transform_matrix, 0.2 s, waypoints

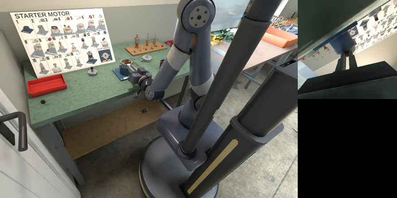R 396 211 918, 100 5 1, -5 97 24, 12. Base. Camera -227 519 1353, 59 -43 -69, -51 -85 9
matrix: 0.001 -0.050 0.999 0.396 0.243 0.969 0.048 0.211 -0.970 0.243 0.013 0.918; gripper: 0.012
base: 0.000 0.000 0.000

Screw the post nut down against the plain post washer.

matrix: 0.000 -0.047 0.999 0.395 0.231 0.972 0.045 0.211 -0.973 0.231 0.011 0.917; gripper: 0.007
